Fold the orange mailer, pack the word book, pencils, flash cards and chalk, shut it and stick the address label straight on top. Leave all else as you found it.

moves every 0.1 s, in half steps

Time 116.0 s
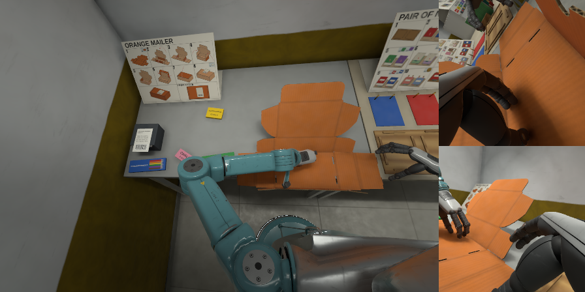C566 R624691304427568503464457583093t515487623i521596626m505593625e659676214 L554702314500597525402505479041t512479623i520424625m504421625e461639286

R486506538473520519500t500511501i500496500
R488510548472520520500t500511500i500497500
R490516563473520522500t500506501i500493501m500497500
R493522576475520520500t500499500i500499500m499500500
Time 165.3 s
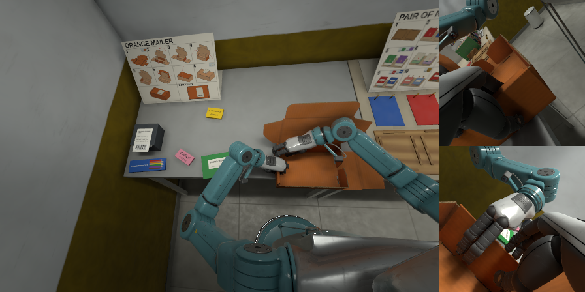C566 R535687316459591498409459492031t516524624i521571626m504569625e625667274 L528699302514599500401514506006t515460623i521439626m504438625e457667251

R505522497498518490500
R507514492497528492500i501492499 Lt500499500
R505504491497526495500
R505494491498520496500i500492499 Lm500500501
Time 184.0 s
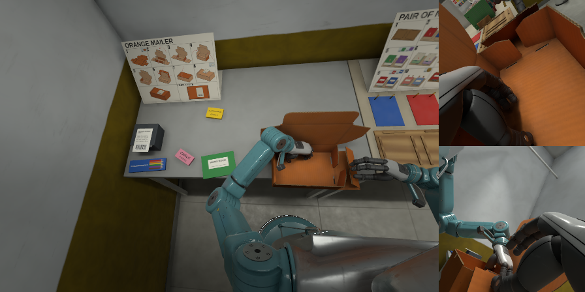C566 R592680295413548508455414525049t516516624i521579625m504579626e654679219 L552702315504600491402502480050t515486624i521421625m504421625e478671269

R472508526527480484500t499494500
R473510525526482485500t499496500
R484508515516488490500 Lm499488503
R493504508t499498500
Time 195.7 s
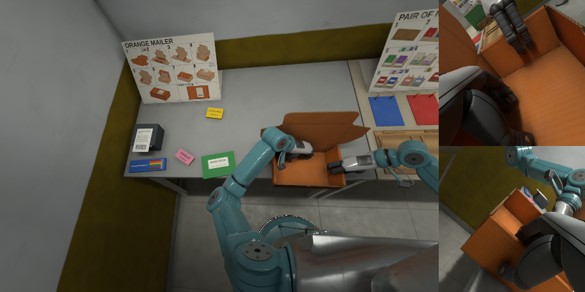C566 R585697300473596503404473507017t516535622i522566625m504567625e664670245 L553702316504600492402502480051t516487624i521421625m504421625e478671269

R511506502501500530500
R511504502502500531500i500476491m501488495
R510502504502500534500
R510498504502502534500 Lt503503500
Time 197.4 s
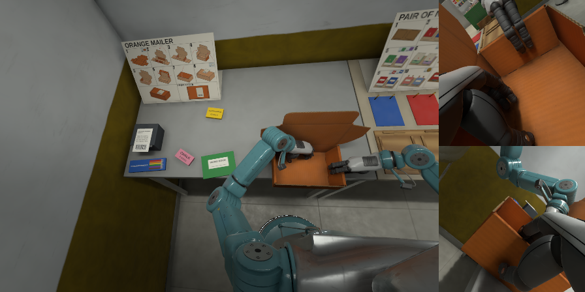C566 R586698300464593503407464506021t516536621i522571626m505571627e665670242 L553702316504600491402502480051t516487625i521421625m504420625e478671269

R492502503497500463500 Lt499502500
R492502503499500465500t500499500
R492504503499500465500
R492504503497502463500 Lt499501500
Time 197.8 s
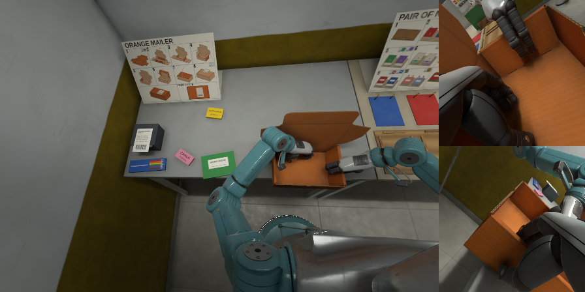C566 R585698300487599502401487506023t516534621i522572626m505572627e662668252 L553702316504600491402502480051t516487624i521421625m504420625e478671269

R493504502496502465500 Lm500501501
R496502502497500479500 Lt498501500
hold
Rt499494503i499494499m499495498
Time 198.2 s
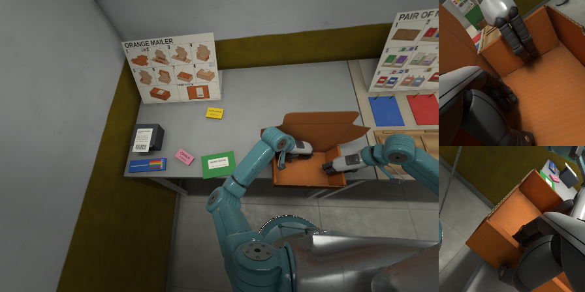C566 R585698300506600500400506507024t516533621i522573626m505573627e659667258 L553702316504600491402502480051t516487624i521421625m504420625e478671269

R500504503500500500500t500501501i499489497m499493497
Rt501513497i499482495m500489496
R503502503t503527489i499476492m500486495
Rt503528487i499475491m501487495 Lt497501500
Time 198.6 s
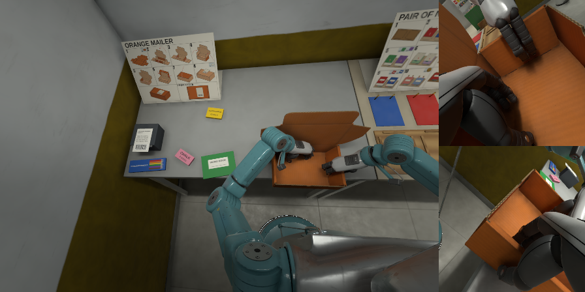C566 R584699300506600500400506507020t516533623i521568625m504569625e658667258 L553702316504600491402502480051t516486624i521421625m504420625e478671269

Rt503528487i499475491m501486495
hold
Rt504527488i500476492m500488496
Rt504526488m500490497 Lm501502502
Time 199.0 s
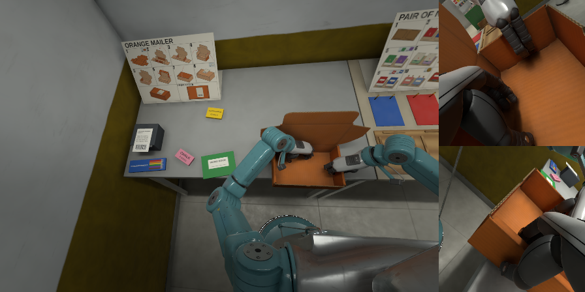C566 R585699300506600500400506507004t516540621i520559623m505560622e659667257 L553702316504600491402502480051t515487624i521421625m504421625e478671269

Rt503524489
R496498502t503525488i498482493m500492498 Lt497500501
Rt502526487m500492497 Lt497499501
Rt503527487i498481492m500491497
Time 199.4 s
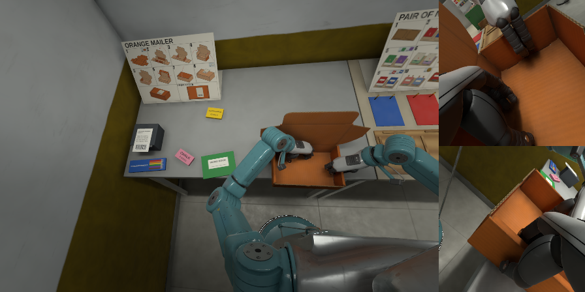C566 R585699300506600500400506507004t516540621i520558624m505559623e659667258 L553702316504600491402502480051t516487625i521421625m504421625e478671269

Rt502521491i500485494m500493497 Lt497499500
Rt501515495i501489497m500495499 Lm500501501
R497502503t501511497i501492498m500497499
R497506503t500509497i500494498m500498499 Lm500500501
R497510503t500507498i500496498
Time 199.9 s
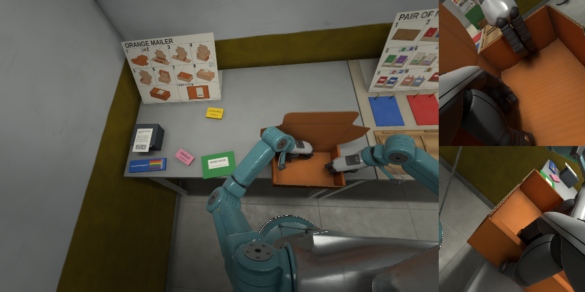C566 R585699300506600500400506507005t516538623i521558625m504559624e659667258 L553702316504600491402502480051t515487625i521421625m504421625e478671269

R497512503t500505498m500499499 Lt497499499
R499512502t499505499i500498500
Rt499504499i500499500 Lt497499499
Lt497498500
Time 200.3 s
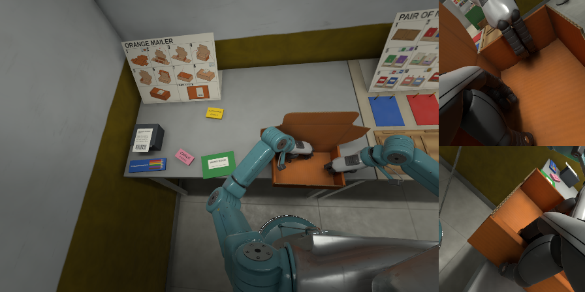C566 R585700300506600500400506507006t515537623i521558625m504558623e659668257 L552702316504600491402502480051t515487624i521421625m504420625e478671269

Rt500506498m500499500 L493526496
hold
Rt500504499
R499506502t500501500i500499500
Rt500499500i500501500m500501500
Rt500499500m500502500
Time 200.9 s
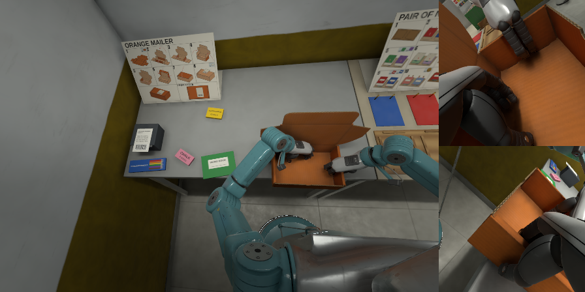C566 R585700300506600500400506507007t515536624i521558625m504558624e659668257 L552702316504600491402502480051t515486624i521421625m504420625e478671269

Rt500498500i500502500m500503500 Lm501501502
R500502503t500497500i500503500m500503500 Lt496498500
Rt500493500i500507500m500506500
Rt500493500m500505501
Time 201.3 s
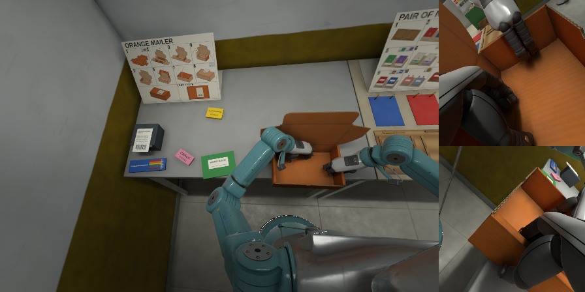C566 R585701300506600500400506507015t515532624i521562625m504563624e659668257 L552702316504600491402502480051t515487624i521421625m504420625e478671269

Rt500494501i500505501m500504502 Lt496497500
Rm500503502 Lm500501502
Rm500502501
Ri500501500m500501500
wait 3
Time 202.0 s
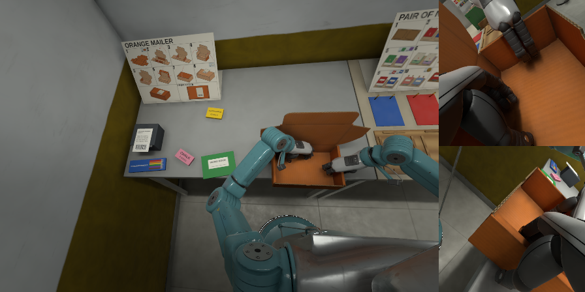C566 R585700300506600500400506507027t514526624i521568626m504568625e659668257 L552702316504600491402502480051t515486624i521421625m504420625e478671269

Rt501495500i500505500m500505500
Rt501493500i500506500m500507500
hold
hold
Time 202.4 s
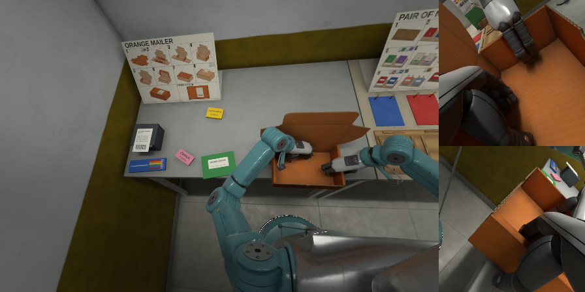C566 R585700300506600500400506507039t515520624i521574626m504574625e659668257 L552702316504600491402502480051t515486624i521421625m504420625e478671269

Ri500501500
hold
Rt500496500i500505500m500504500
R503502503500500503500i500504500
R506502505t500496500i500504500m500504500
R506502505499500504500t500494500i500505500m500505500
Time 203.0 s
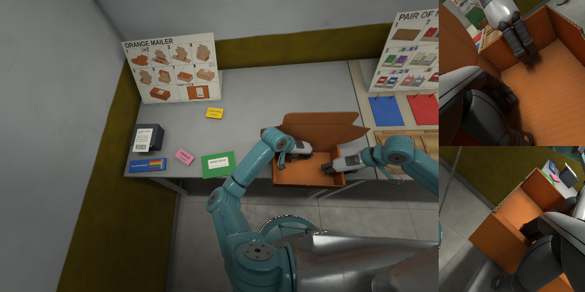C566 R585701300505600500400505507047t515516624i521578626m504578625e659668256 L552702316504600491402502480051t515486624i521421625m504420625e478671269

R506502505499500504500t500496500i500504500 Lt496496500
R506502505500500506500t500492500i500507500m500507500
R506502505t500497500i500503500m500503500
R506502505499500504500t500492500i500507500m500507500 Lm501501502
